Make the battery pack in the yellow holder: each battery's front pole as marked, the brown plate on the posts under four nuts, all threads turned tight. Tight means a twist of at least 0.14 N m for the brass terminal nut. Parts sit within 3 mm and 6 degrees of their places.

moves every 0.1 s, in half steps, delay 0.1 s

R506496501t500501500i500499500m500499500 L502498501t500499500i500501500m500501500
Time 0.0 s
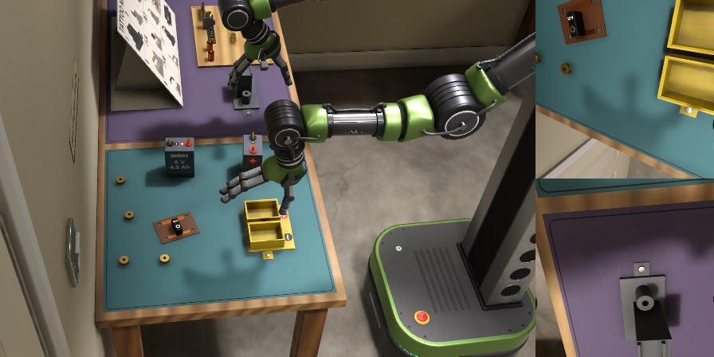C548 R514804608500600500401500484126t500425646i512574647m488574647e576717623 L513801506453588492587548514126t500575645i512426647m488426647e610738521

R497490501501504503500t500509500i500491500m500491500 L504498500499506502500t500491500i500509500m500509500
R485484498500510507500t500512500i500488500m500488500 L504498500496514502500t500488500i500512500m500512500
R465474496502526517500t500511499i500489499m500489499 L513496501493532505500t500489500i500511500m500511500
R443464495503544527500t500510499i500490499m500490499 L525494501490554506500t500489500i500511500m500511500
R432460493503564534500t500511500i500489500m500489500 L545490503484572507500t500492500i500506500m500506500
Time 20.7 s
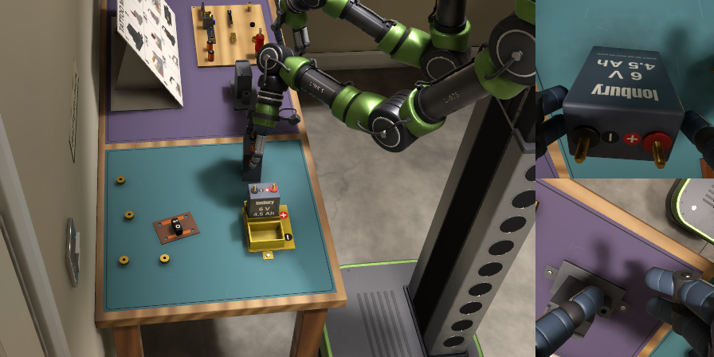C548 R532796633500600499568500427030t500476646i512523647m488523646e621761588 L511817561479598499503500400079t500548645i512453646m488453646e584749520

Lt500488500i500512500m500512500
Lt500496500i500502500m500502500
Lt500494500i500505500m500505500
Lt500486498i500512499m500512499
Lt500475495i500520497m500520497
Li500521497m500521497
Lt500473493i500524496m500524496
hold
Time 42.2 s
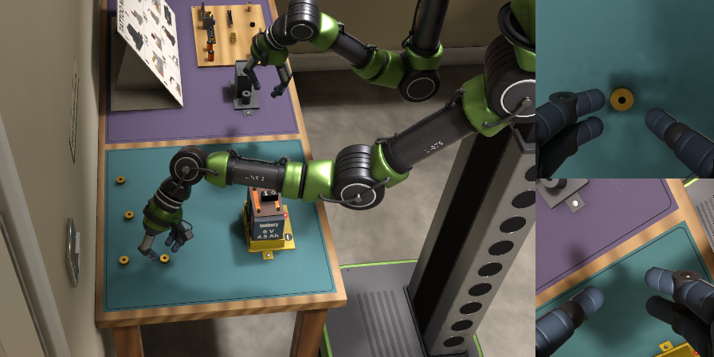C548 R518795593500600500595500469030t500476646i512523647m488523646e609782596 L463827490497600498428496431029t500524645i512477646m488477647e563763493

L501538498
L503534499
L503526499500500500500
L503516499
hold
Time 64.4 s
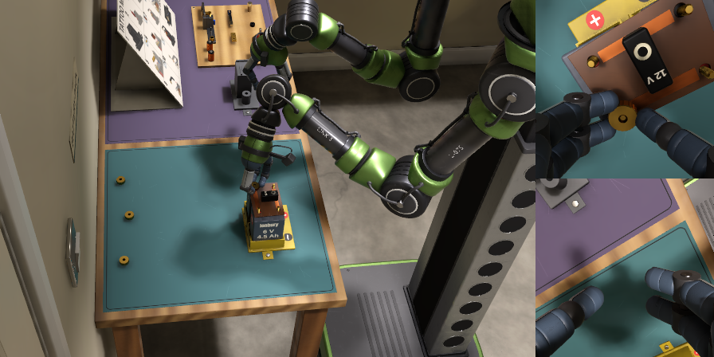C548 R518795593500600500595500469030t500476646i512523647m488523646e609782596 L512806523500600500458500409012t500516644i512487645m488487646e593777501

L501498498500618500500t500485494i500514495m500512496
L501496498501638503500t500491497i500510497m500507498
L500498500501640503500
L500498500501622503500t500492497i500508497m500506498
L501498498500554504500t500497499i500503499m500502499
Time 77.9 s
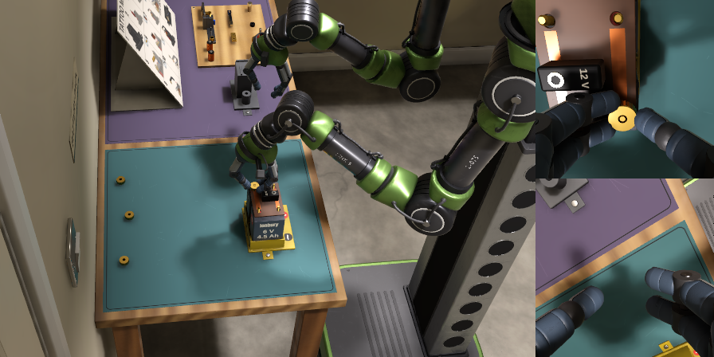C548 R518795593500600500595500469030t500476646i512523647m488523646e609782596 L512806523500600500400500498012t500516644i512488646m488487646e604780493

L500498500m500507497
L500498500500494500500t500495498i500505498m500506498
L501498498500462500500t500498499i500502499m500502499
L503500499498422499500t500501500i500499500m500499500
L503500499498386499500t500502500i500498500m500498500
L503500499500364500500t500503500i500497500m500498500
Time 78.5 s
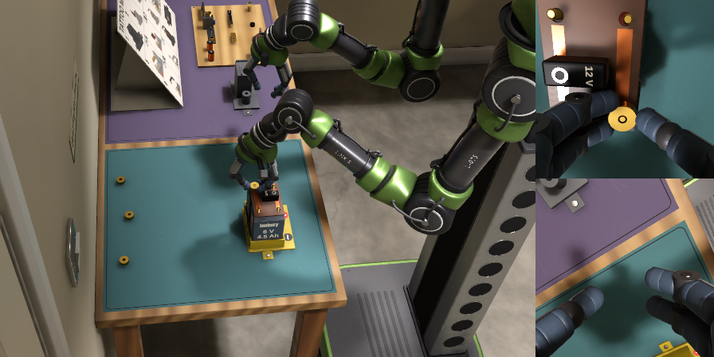C548 R518795593500600500595500469030t500476646i512523647m488523646e609782596 L512806523500600500402501482014t500517644i512487646m488485647e603780493

L503498499499352502500
L503498499497356501500t500502501i500499500m500501500
L503496499497398501500t500493498i500507498m500507498
L501496498497454501500t500483494i500514495m500514495
L501498498499524502500t500477489i500518492m500518492
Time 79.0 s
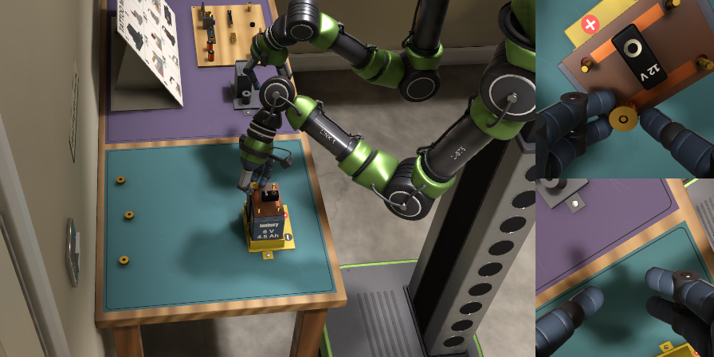C548 R518795593500600500595500469030t500476646i512523647m488523646e609782596 L512806523500600501453501412016t500519644i512485646m488485646e593777500

L501498498500578500500t500481491i500516493m500515493
L500498500500618500500t500483493i500515494m500514494
L500496500500636500500t500489496i500511496m500510496
L500496500501640503500
L500496500500624504500t500491496i500508497m500508497
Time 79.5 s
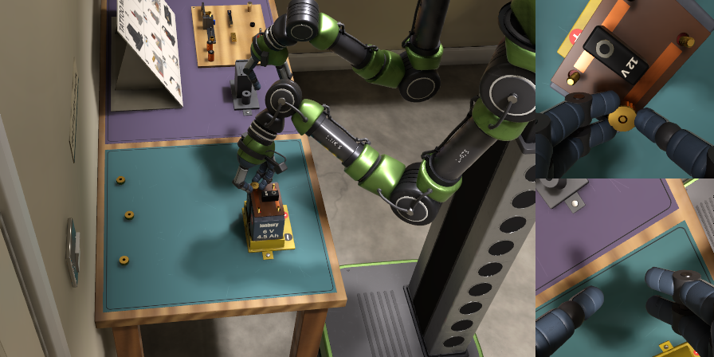C548 R518795593500600500595500469030t500476646i512523647m488523646e609782596 L512806523502600500414502450011t500516644i512488645m488487645e600780495

L500496500500554504500t500496499i500503499m500503499
L501498498501476503500t500501500i500499500m500499500
L501498498501410503500t500502500i500498500m500498500
L504498498500372500500
L503498499499356502500
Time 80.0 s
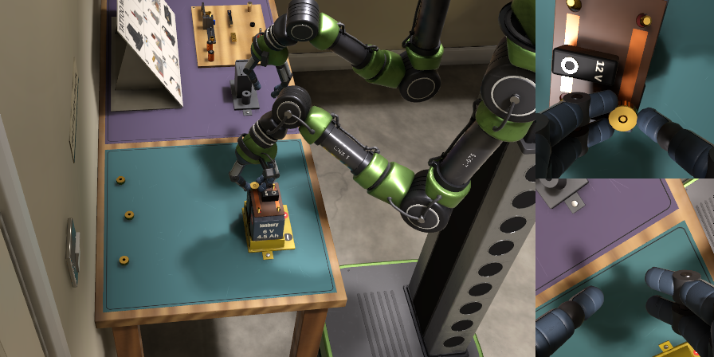C548 R518795593500600500595500469030t500476646i512523647m488523646e609782596 L512806523501600500406501466015t500518644i512486646m488485646e602780495

L503498499497358501500t500503502i500498501m500499501
L503496499497398501500t500494498i500505498m500506498
L501496498497454501500t500486495i500512496m500512496
L501498498499522502500t500486495
L501498498500578500500t500487495i500511496m500511496
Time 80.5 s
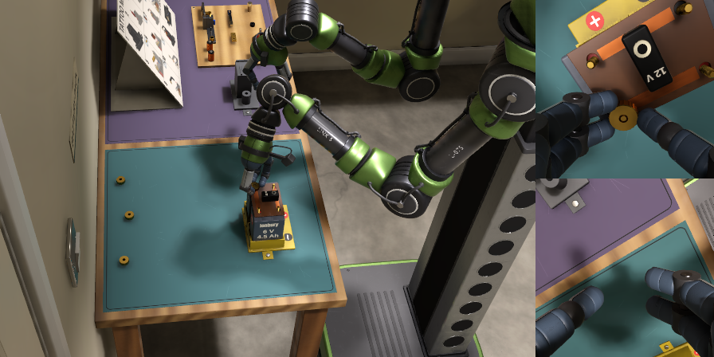C548 R518795593500600500595500469030t500476646i512523647m488523646e609782596 L512806523500600500458500409013t500517644i512487645m488486645e592777501

L501498498500618500500t500486495i500512496m500511496
L501498498500638500500t500485494i500513495m500511496
L500498500501640503500i500514495m500512496
L500496500501624503500t500488495i500510496m500509497
L501496498500556504500t500496499i500504499m500503499
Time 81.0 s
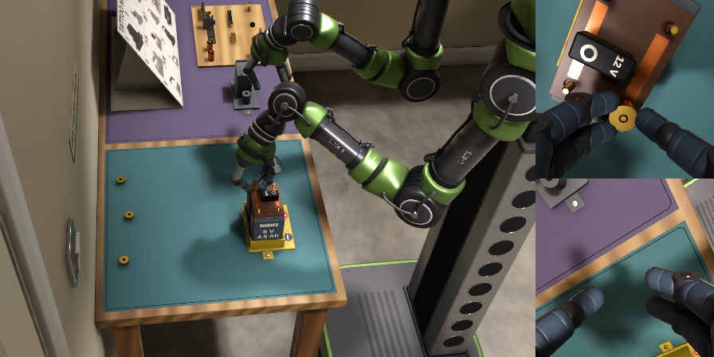C548 R518795593500600500595500469030t500476646i512523647m488523646e609782596 L512806523502600500406502466011t500516644i512487646m488488645e602780494

L501498498501478503500t500501500i500499500m500499500
L501498498501410503500t500502500i500498500m500498500
L503498499499374502500
L503498499499356502500
L503498499499358502500i500502500m500502500
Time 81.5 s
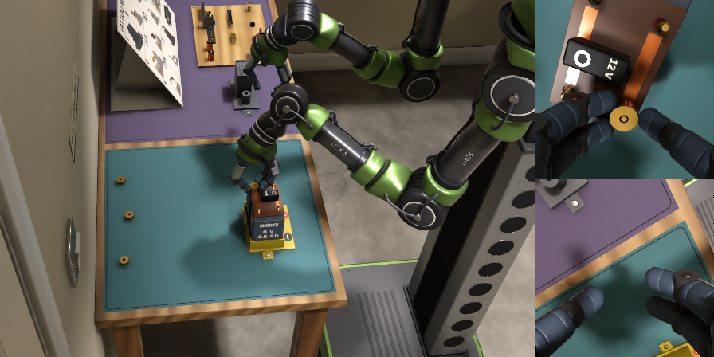C548 R518795593500600500595500469030t500476646i512523647m488523646e609782596 L512806523501600501414501449016t500519644i512485646m488485646e600779496

L501496498499398502500t500489497i500509497m500509497
L501496498497454501500t500481492i500516494m500516494
L501496498497524501500t500479490i500517492m500517492
L501498498500580500500t500480491i500517493m500517493
L500498500500618500500t500482492i500516493
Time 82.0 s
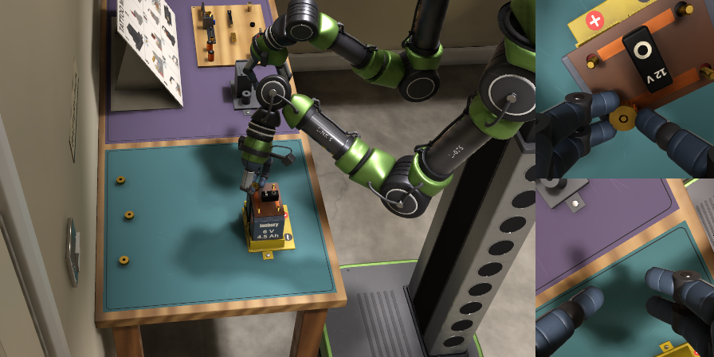C548 R518795593500600500595500469030t500476646i512523647m488523646e609782596 L512806523501600500455500411011t500516643i512488645m488487646e593777500

L500496500502636501500i500514494m500516493
L499496502501640503500t500483493
L497496501500630504500i500513495m500515494
L497496501500592504500t500484493
L500496500500552504500i500513495m500514494
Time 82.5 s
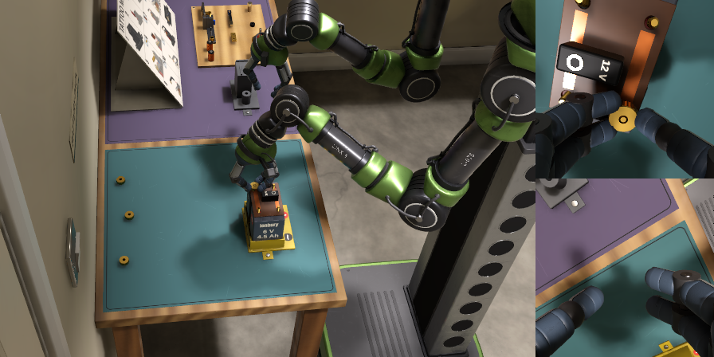C548 R518795593500600500595500469030t500476646i512523647m488523646e609782596 L512807523502600500403502475010t500516643i512489645m488488646e602780494

L500496500t500485494
Lt500486494i500513494m500514494
Lt500487495i500512495
Lm500513495
Lt500490496i500509496m500510496
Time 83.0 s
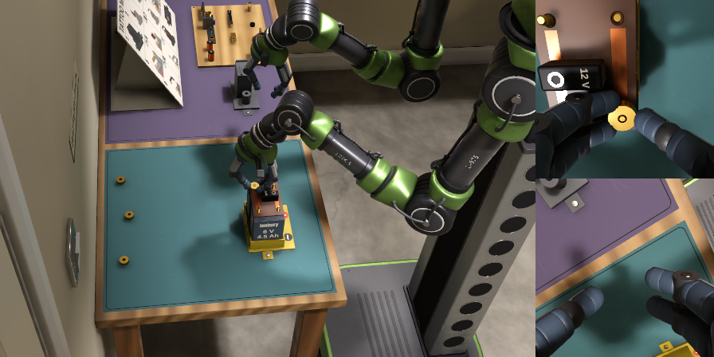C548 R518795593500600500595500469030t500476646i512523647m488523646e609782596 L512806523500600500400500498011t500515643i512488646m488487646e604780493

Lt500497499i500503499m500503499
Lt500501500i500499500m500499500
Lt500502500i500499500m500498500
Lt500503500i500498500m500498500
hold
Lt500501500
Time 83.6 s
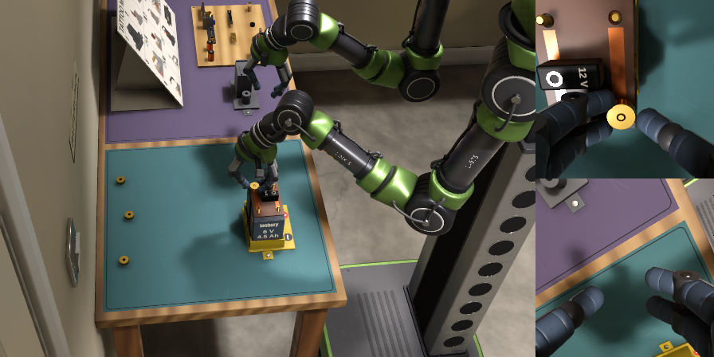C548 R518795593500600500595500469030t500476646i512523647m488523646e609782596 L512806523500600500400500498018t500519644i512484647m488484647e604780493

Lt500498500i500500499m500500499
R501496498 L503498499
R497484498500504500500 L503488499i500501499
R490464497500510500500 L498476496
R479428497500520500500 L466466483500492500500
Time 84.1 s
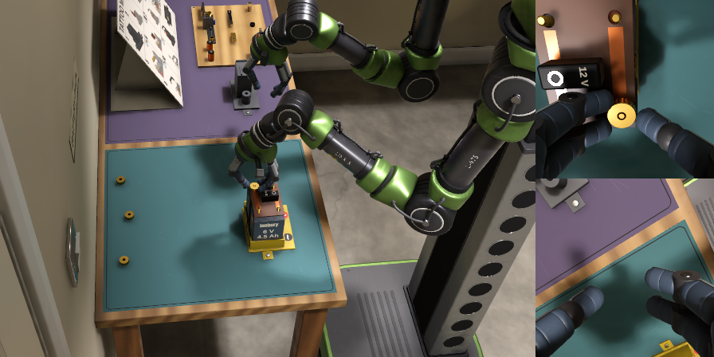C548 R518794593500600500595500468030t500476646i512523647m488523646e609782596 L512805523500600500400500498016t500517644i512483646m488484646e604780493

R468396495500528500500 L430462464500482500500t500503500i500495500m500494500
R460374493500536500500 L393466445499472502500t500505501i500494501m500494501
R458368492500536500500 L370470434499466502500t500506502
R466388492500530504500 L358476427499464502500i500497501m500497501
R478416494502522508500 L354478425498462503500t500503501
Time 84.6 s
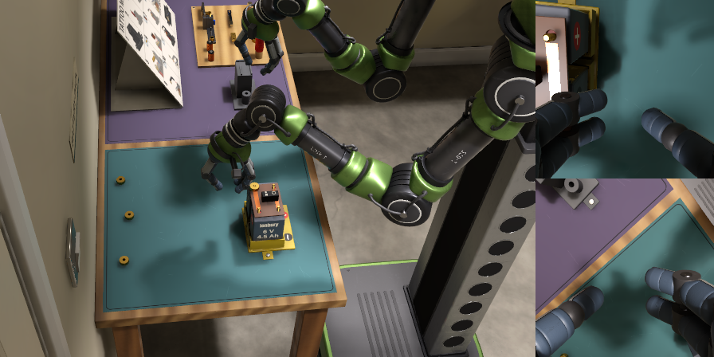C548 R510773592500600500586500450030t500476646i512523647m488523646e588781593 L495799515500600500401500483026t500522645i512479646m488478646e591777495

R490448497502512508500 L355480423498462503500i500499500
L355482423499462506500
L353482422499462506500
L352486424499462506500
L356488426500464504500
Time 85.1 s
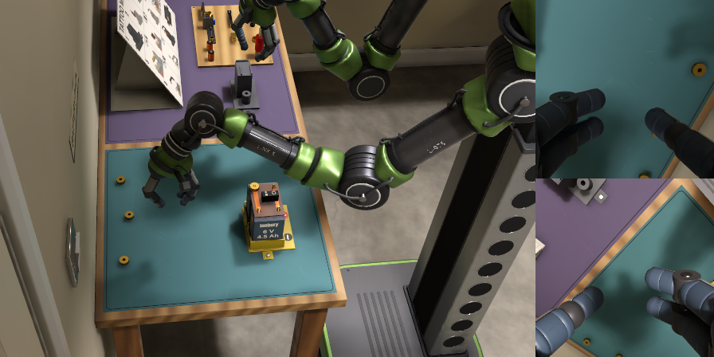C548 R508765592496600501583504444030t500476646i512523647m488523646e577778591 L465796500499600499409498458029t500524646i512477647m488477647e567765495

L364494431498466503500
L396500444498472503500
L428506461498480503500
L464508479500488504500
L484504491
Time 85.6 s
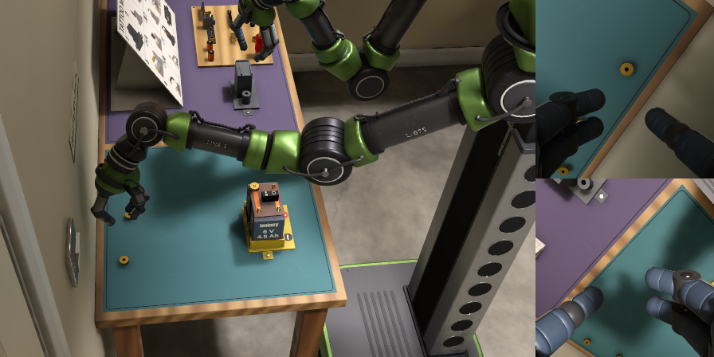C548 R508765592496600501583504444030t500476646i512523647m488523646e577778591 L442796489498600498419497441029t500524646i512477647m488477647e545745493

hold
hold
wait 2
R503500499
R503506499e498506499 L503506499e496502500
R503520499e498520499 L503518499e496514500
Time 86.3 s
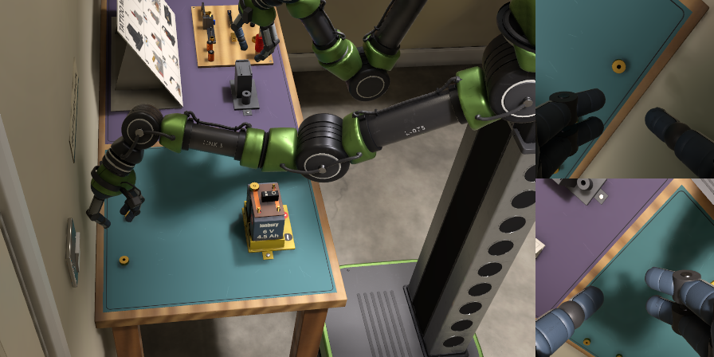C548 R508765592496600501583504444030t500476646i512523647m488523646e577778591 L441797488496600498420496440029t500524646i512477647m488477647e543743493

R503536499e498536499 L504536498e496532500
R503554499e503550499 L503554499e496542500
R503566499e508558502 L503566499e496550500
R503564499e504558500 L503564499e496552500
R503562499e502558501 L504560500e496552500
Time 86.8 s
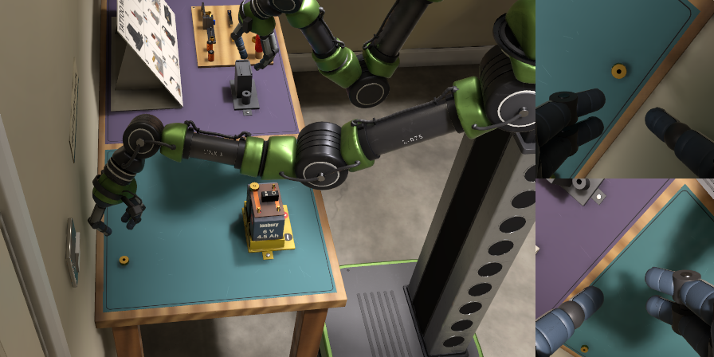C548 R508774592496600501583504444030t500476646i512523647m488523646e579787591 L441806488497600498420496440029t500524646i512477647m488477647e543752493

R503556499e498556499 L504556500e496552500
R503554499e496556500 L503554499e496552500
R503554499e494556499 L503554499e496552500
R501554498e496556500 L503554499e496552500
R501554498e496556500 L503552499e496550500
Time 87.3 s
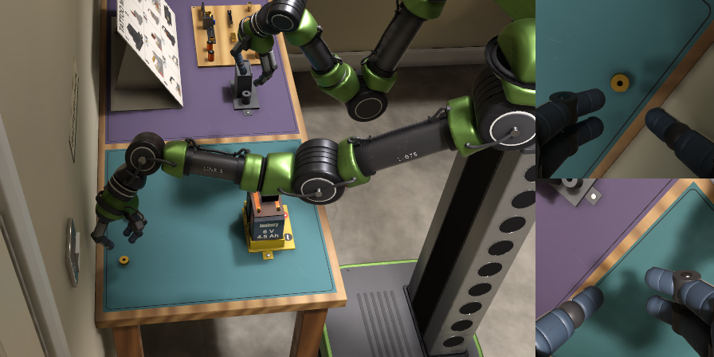C548 R508786592496600501583504444030t500476646i512523647m488523646e579799591 L441818488497600498420496440029t500524646i512477647m488477647e543763493

R503552499e494554499 L503550499e496550500
R503542499e485552498 L503542499e496552500
R502528501e485538498 L503526499e496536500
R502512501
hold
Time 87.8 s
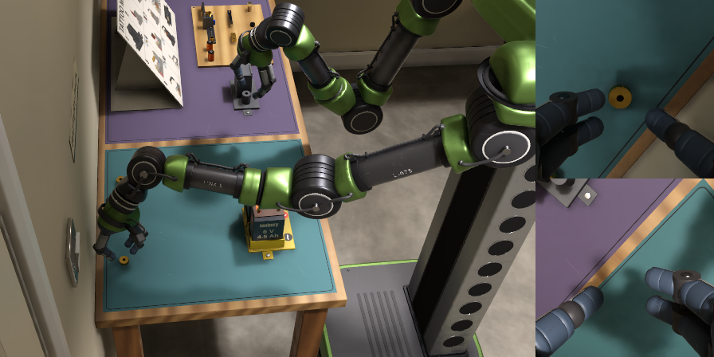C548 R508794592496600501583504444030t500476646i512523647m488523646e577807591 L441826488497600498420496440029t500524646i512477647m488477647e543772493

hold
hold
L504510500
L504520500
L504532500
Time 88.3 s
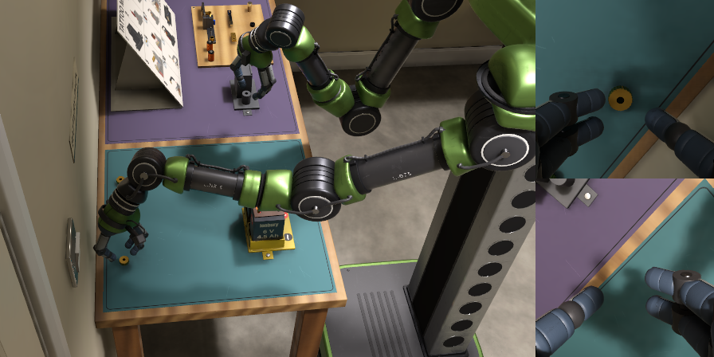C548 R508795592496600501583504444030t500476646i512523647m488523646e577808591 L441827488496600498420496440029t500524646i512477647m488477647e543773493

L503538499
L503534499
L503526499
L503516499
hold
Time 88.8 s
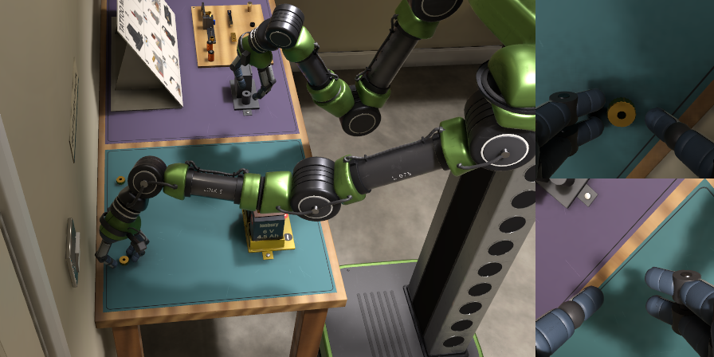C548 R508795592496600501583504444030t500476646i512523647m488523646e577808591 L441833488497600498420496440029t500524646i512477647m488477647e543773493

hold
R501500498 Lt500496500i500504500m500504500
Lt500495500m500505500
Lt500495500i500504500
Lt500495500i500504500m500505500
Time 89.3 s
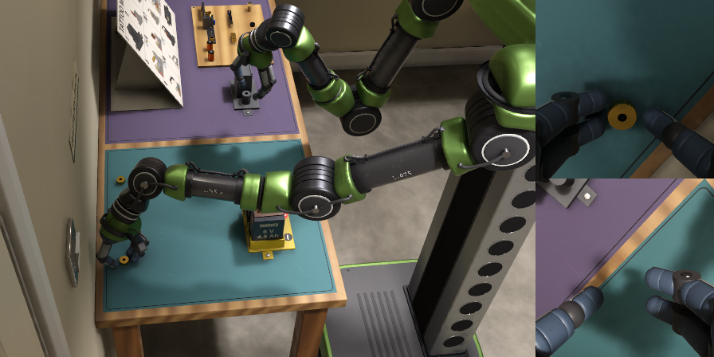C548 R508795592496600501583504444030t500476646i512523647m488523646e577808591 L441834488497600498420496440024t500521646i512480646m488479646e543772493

Lt500496500i500504500m500504500
Lt500497500i500504500m500504500
L503502499i500500501m500500501
Lt500496498i500502499m500502499
Lt500492496i500505498m500505498
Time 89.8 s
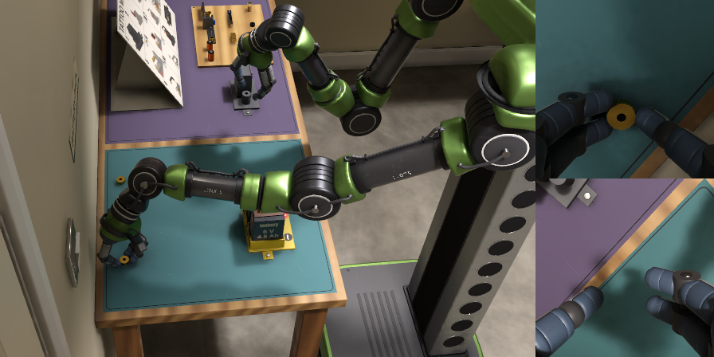C548 R508795592496600501583504444030t500476646i512523647m488523646e577808591 L441834488497600498420496440016t500516646i512483646m488484646e543772493

Lt500491496i500507497m500507497
hold
hold
L505488499
L512474503
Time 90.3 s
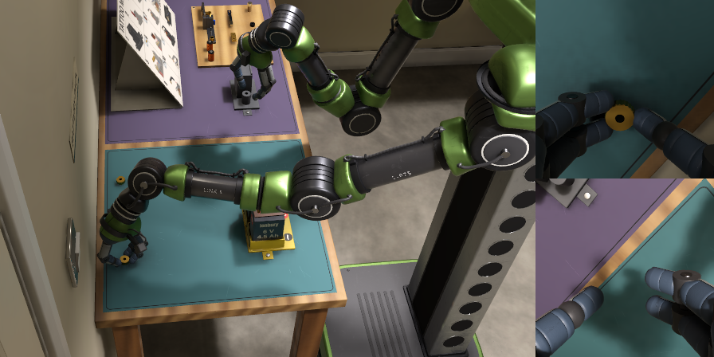C548 R508795592496600501583504444030t500476646i512523647m488523646e577808591 L441834488497600498420496440013t500514644i512484645m488485646e543772493

L541452517
L578436533
L613426549501502498500
L635422558
L646422564
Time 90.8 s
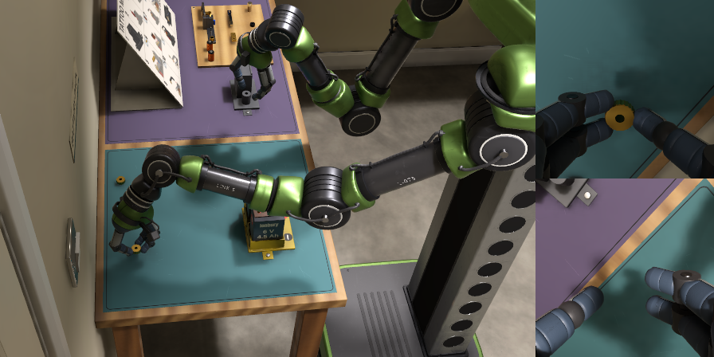C548 R508795592496600501583504444030t500476646i512523647m488523646e577808591 L450826492496600498420495440013t500514644i512484645m488485646e552782494

L649424566500502496500
L652426565
L652426565
L654426566503500495500
L654426566
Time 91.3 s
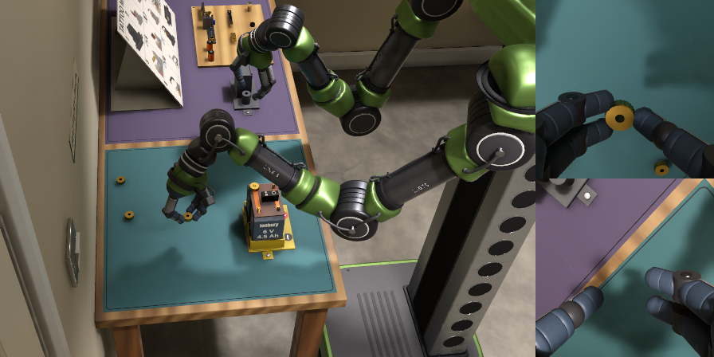C548 R508795592496600501583504444030t500476646i512523647m488523646e577808591 L481809506497600498419496441013t500514644i512484645m488485646e571798499

L654428566502502497500
L654432566502504501500
L653446568499508509500
L650464564500510516500
L617492549
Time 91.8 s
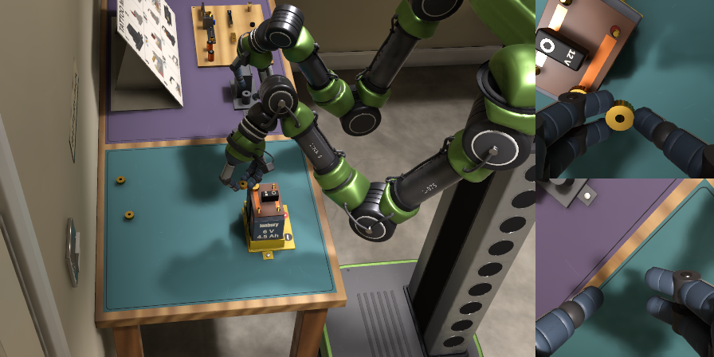C548 R508795592496600501583504444030t500476646i512523647m488523646e577808591 L508797518496600499419496442013t500514644i512484645m488485646e581802503

L577516531500504504500t500494498
L539524516501500498500
hold
hold
L504502500501500498500
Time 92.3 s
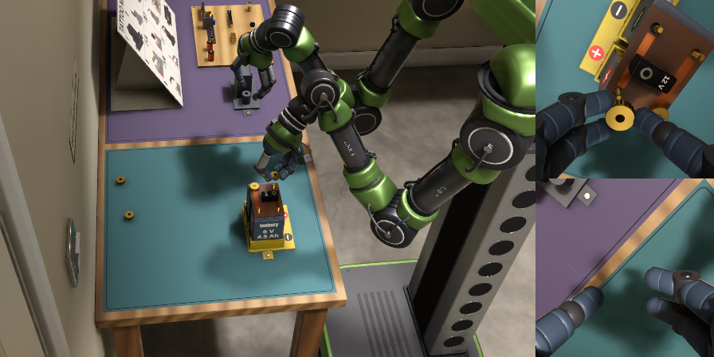C548 R508795592496600501583504444030t500476646i512523647m488523646e577808591 L523798524491600499417492445013t500514644i512484645m488485646e593807503

hold
hold
L499504497500498496500
L498508496501496491500
L498514496501496491500
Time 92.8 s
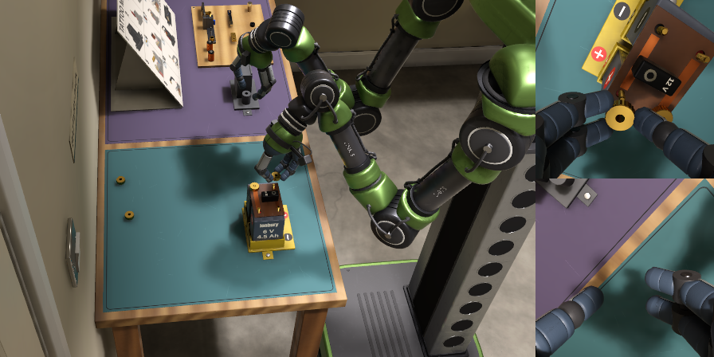C548 R508795592496600501583504444030t500476646i512523647m488523646e577808591 L523799525492600499417493444013t500514644i512484645m488485646e593807503

L499518497501496491500
L501522498
L501524498501498494500
L501520498500498496500
L501518498500498496500
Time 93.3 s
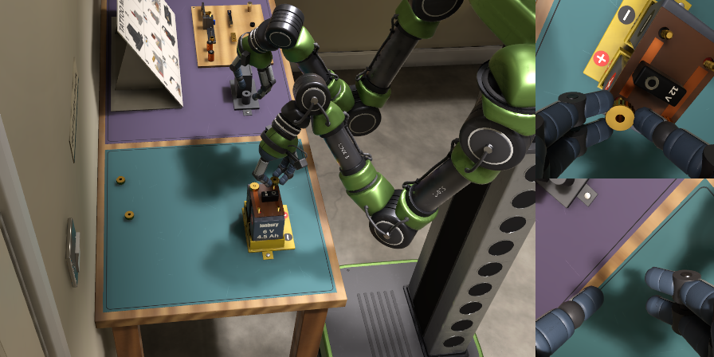C548 R508795592496600501583504444030t500476646i512523647m488523646e577808591 L523803524498600500418499442013t500514644i512484645m488485646e592807502

L500514500
L502510501501506498500
L502506501500546500500
L502502501500590500500
L503502499500620500500
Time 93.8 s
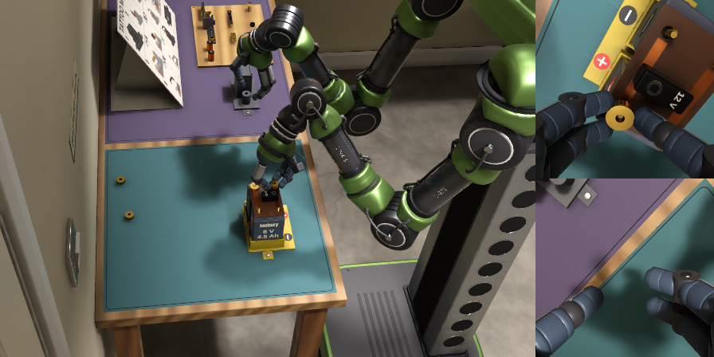C548 R508795592496600501583504444030t500476646i512523647m488523646e577808591 L523806524500600500415500447013t500514644i512484645m488485646e593807501

L502500501502624501500
L502500501501592503500
hold
hold
L503498499502508501500
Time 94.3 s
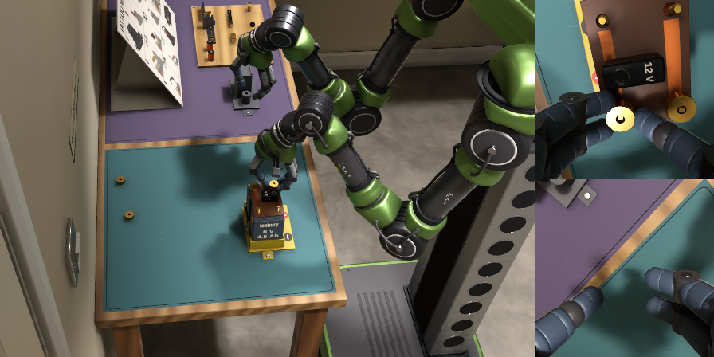C548 R508795592496600501583504444030t500476646i512523647m488523646e577808591 L522806525500600500401500513013t500514644i512485645m488485645e598809496

hold
hold
hold
L504498498500460500500t500495498i500504499m500505498
L505498496500420500500t500498500i500501500m500502500
